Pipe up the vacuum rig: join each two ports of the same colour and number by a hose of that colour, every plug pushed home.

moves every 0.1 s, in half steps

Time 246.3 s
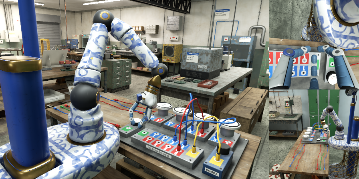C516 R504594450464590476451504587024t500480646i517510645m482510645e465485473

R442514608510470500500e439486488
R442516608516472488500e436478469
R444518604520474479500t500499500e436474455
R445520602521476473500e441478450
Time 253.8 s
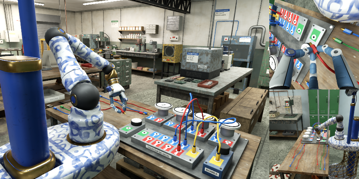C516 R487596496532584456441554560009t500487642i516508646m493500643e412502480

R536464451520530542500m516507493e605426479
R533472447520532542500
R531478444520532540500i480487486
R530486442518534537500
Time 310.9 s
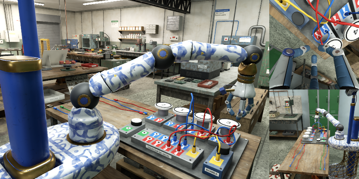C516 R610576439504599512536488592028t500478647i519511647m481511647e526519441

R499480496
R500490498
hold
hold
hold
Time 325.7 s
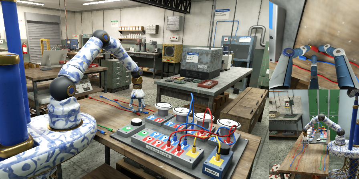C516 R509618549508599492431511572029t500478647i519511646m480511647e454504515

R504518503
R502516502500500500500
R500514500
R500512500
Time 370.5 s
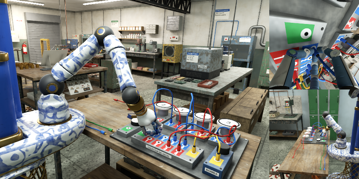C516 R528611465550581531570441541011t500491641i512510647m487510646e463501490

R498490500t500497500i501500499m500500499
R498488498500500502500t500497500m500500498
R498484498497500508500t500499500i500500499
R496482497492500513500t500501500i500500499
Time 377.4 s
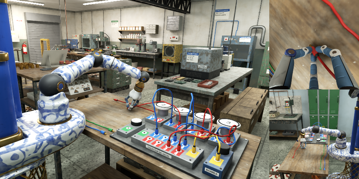C516 R495620569466592519580539455011t500485644i512506646m488505645e440535544

R500476498t500508496i481492488m518494490
R500476500
R500484502
hold
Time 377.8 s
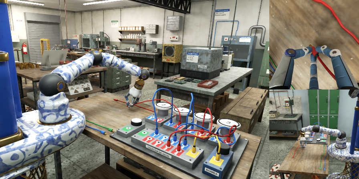C516 R495616569466592519580539455011t500485644i512506645m488505645e440533544

hold
hold
R501490496t500514493i474488482m525491484e498502502
R503478494t500515492i472487480m527490482
R508460489i472487479m527490481
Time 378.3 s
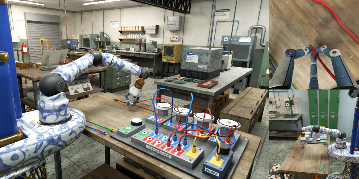C516 R495614569466592519580539455010t500486644i512506645m489505645e439532544

R511440482t500515492
R515418470i472487479m527491481
R517402460e504454478
R517394448i471487479m528491482e504452474
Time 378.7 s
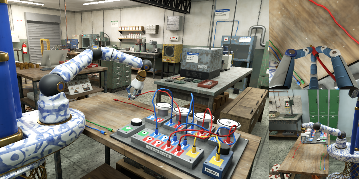C516 R498598563466592520580539455010t500487644i512506645m489505645e440524540

R515394436e503448468
R511400423498498500500e504442460
R508406414498496500500e504434450
R505418406496488497500
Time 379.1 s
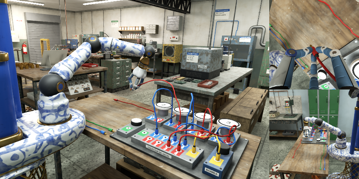C516 R500577548467592519581538455010t500487644i511507645m489505645e440511532

R505426397497480493500
R503438393497472493500t500513492i471487478m528492481
R502448391499466494500
R502458389503462494500
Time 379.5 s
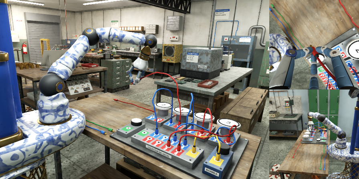C516 R501563525468594512589534471010t500487644i511507645m489506645e439501523

R502468387505462493500t500513493i471487479e501466460
R503478385508462487500e497466459
R505488385511464482500e489462454
R505498385510466475500e482460448
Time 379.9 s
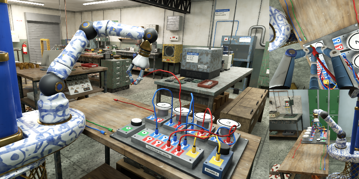C516 R501558502474596511596526497010t500487644i511507645m489506645e438493513

R507506386509470469500e475458445
R510516392508476463500t500512494i471487478m529492481e469458444
R513526399507480459500e467460444
R516538405505482456500
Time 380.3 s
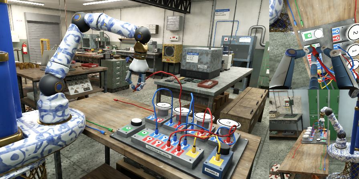C516 R504562479496599516599501517010t500487644i511507645m489506645e433484501

R519546412504486452500
R521556422502488450500
R523566431500490449500
R528580442500490451500
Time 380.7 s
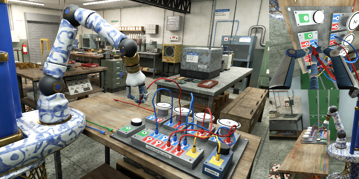C516 R508573462528594520591468526010t500487644i511507645m489506645e428479488

R530588450500492453500e545510463
R531596460499492459500e575526476
R529600472500492465500t500511494m530492480e594542481
R525590482500492476500
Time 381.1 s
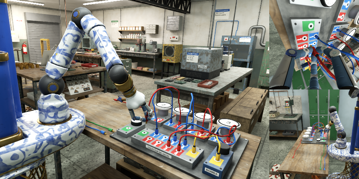C516 R515592455551582524576443531010t500487644i511507645m489506645e442484482

R520574491501494484500
R512550498t500510494i470488478
R506532501
R502516500
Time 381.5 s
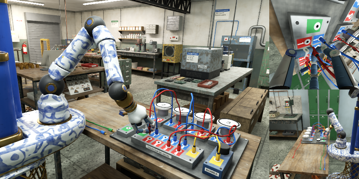C516 R519603454556578526571438533010t500487644i511507645m489506645e455491481

Rt500510495
hold
hold
R502502502498500502500i470488477m530493480
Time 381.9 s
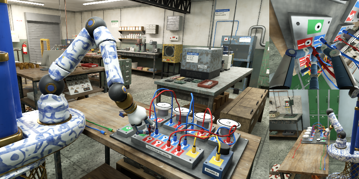C516 R519604454556579526571438533010t500487644i511507645m489506645e455492481

R502506500495500505500
R502508500493500505500
R502510500493500505500
R502510502t500509495
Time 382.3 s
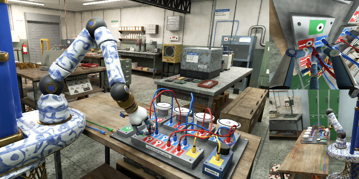C516 R519606454554581522573442536010t500487644i511507645m490506645e456492483

R500510502
R500512500500500502500
R500512500
R500508500t500509496
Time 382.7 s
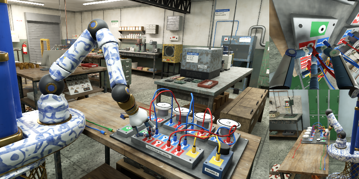C516 R519609454553582522574443536010t500487644i511507645m490506645e457494483

R498504500
R500504500
hold
Ri469488477m530492479
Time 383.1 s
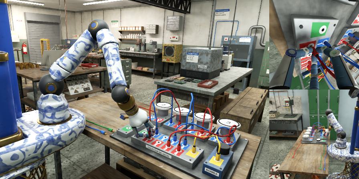C516 R519609454553582522574443536010t500487644i511507645m490507645e458494483

Rt500508496
Rt500512493i463484467m534489474
R500508502497500508500t500520488i458480455m540484463
R502512502494500513500t500521487i458479453m540484461
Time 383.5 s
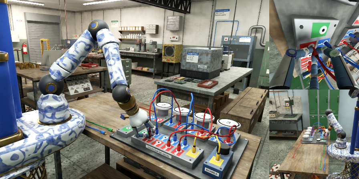C516 R519609454550584521576446537008t500488643i510508644m490507644e458494483

R502516502493500517500m541484461
R504518503493500519500t500519488i461480460
R502516502493500519500
R502520502493500519500m540484462
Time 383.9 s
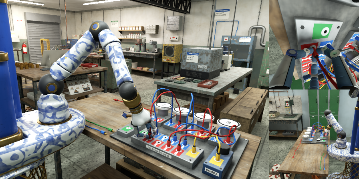C516 R519611454540590517581457539008t500490642i509509643m490507644e458495487

R502524502494500513500t500524482i465476465m536478464
R500526502
hold
R500524500
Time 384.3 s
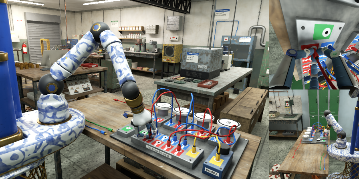C516 R519612454537592515583460540007t500492641i508511643m489507644e459497488

hold
hold
R500508502t500517489i473480477m530482475
R502496502499502504500t500506497i489492494m512493494
R502488502496500512500t500500499i500500501m501500500
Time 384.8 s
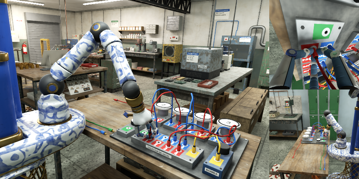C516 R519611454535592514583462540009t500489642i508510644m488506645e458496489

R502482502492500521500t500500499i500501500m500501500
R504480501489500529500i500501499
R506478501487500530500m501501499
R504478503487500530500
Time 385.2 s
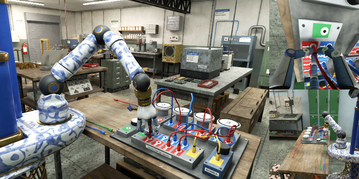C516 R519607454516598507589482542012t500489641i510512644m487508646e460500496

R502480502490502525500t500492504i503495501m502499499
R502486500493502515500t500498502i496491497m510493495
R500492498t500505498i488488492m517490490
Rt500511495i484489490m517490489
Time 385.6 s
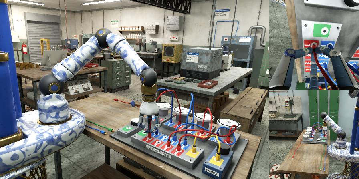C516 R519605454507600503590493542004t500489642i510503643m492502643e461503500

Rt500497504i505504504m495504504
Rt500493504i502504502m498504502
Rt500500501i493498497m507498497
Rt500511494i483491490m517491490
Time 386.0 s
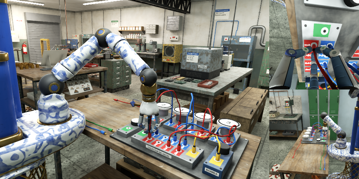C516 R519604454507600503590492542006t500487645i509505644m492504644e461503500

R500502502t500515492i482490488m518490488
R500506500t500494503i505504503m496504503
R500512500t500500501i496500499m504500499
R500516500t500507497i489495494m511495493
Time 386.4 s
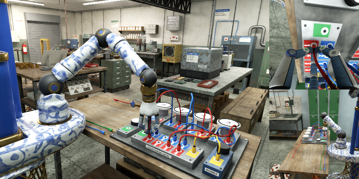C516 R519605454507600503590492542005t500487645i510504644m492503644e461503500

R500520502t500514493i482491489m517491489
R500524500t500510495i486494492m514494492
R500526500t500510495i485493492m514494492
R500528500t500511494i484493491m515493491
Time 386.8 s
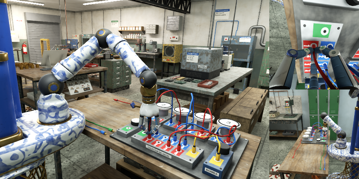C516 R520607454508600503590492542003t500489644i509504643m493503643e462504499

R498526500t500511494i483492490m516492490
Ri483491490m517491490
hold
hold
R498502500i484491490m516492490
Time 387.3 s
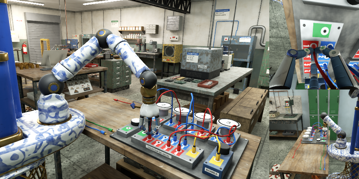C516 R520607454508600503590492542003t500490644i509505644m493504644e462504499

R496504499t500504497i491496495m508496495
R496500499t500494501i503502500m496503500
R496494499t500488503i510506503m488507503
R494488497t500487503i512507503m488508503
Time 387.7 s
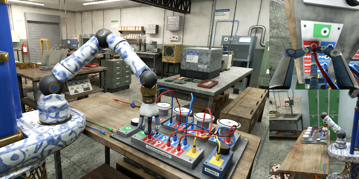C516 R519606454507600503590492542017t500482645i514508645m486508645e462503499

R490482496t500493502i509505503
R481472491500500502500i503502501m496502501
R470462485t500497500i503502500m497502500
R453454478t500494500i505503500m495503500
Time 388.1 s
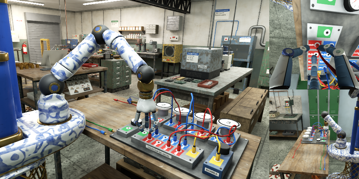C516 R514599452507600503590493542031t500476646i520512647m480512646e458499499

R439448476502500502500e455458493
R429448499e439456504
R428458531499502504500
R439476575499508504500
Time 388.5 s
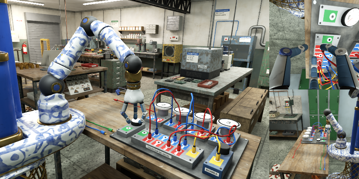C516 R500590454506600503591494541040t500472647i524514647m476514646e445490499

R454492610499514506500e423482552
R465500626501520506500e432498566
R471502629503522509500e443510566
R473504627503526509500e452518561
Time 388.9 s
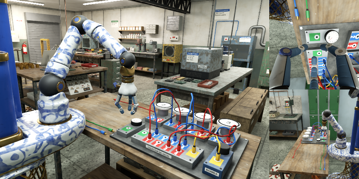C516 R492590480502600503596497527041t500472647i524514647m476514646e430488511

R477506628504528511500e456522560
R483508629504530511500e464528557
R487508630504532511500t500503500i497498500m502498500e471532556
R489508628504532511500t500505500i495497500m504497500e475534553
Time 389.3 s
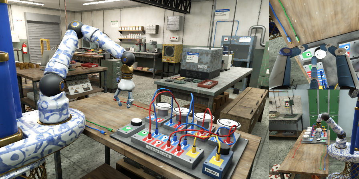C516 R489591507496600505600504505038t500473647i523513647m476514646e421494524

R493510629505532509500e480538549
R495514629503532509500t500501500i498499500m501499500e484542546
R497516629503532509500t500508497i490494495m510494496e489544545
R497518629501530508500t500502500i499499500m502499500e491546543
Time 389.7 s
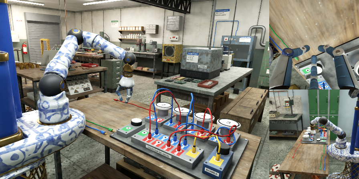C516 R488594534491599507598510482023t500480645i516509645m483510645e417502534

R497520629501530506500t500505498i493496497m507496497e493548541
R497522631501528504500t500497502i504502502m497502502e496550538
R497524631499528504500t500498501e498554536
R495526629500526502500e502556535
